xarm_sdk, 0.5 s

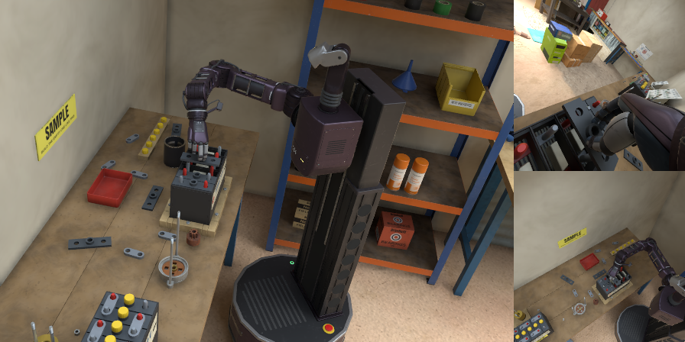R 439 -73 1002, 0 0 -100, 15 99 0, 17, tips 13 23 105, 20 54 106, 6 53 105, -8 36 47, -18 35 43. Base. Camera 891 1265 2011, -36 -72 -59, -93 35 13
arm.set_servo_cartesian([439.4, -73.4, 1002.1, 179.9, 0.2, 171.1])
arm.set_gripper_position(182)
arm.move_thumb(13.1, 23.5, 105.0)
arm.move_index(20.1, 53.7, 105.5)
arm.move_middle(5.5, 53.0, 104.9)
arm.move_ring(-8.5, 35.7, 47.0)
arm.move_little(-18.2, 35.1, 42.9)
base.move(0.0, 0.0, 0.0)

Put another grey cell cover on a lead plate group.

arm.set_servo_cartesian([439.6, -73.9, 997.9, 179.9, 0.1, 171.1])
arm.set_gripper_position(24)
arm.move_thumb(14.7, 39.1, 100.8)
arm.move_index(18.4, 45.3, 103.2)
arm.move_middle(5.5, 45.9, 101.8)
arm.move_ring(-8.7, 35.2, 46.6)
arm.move_little(-17.9, 35.1, 42.8)
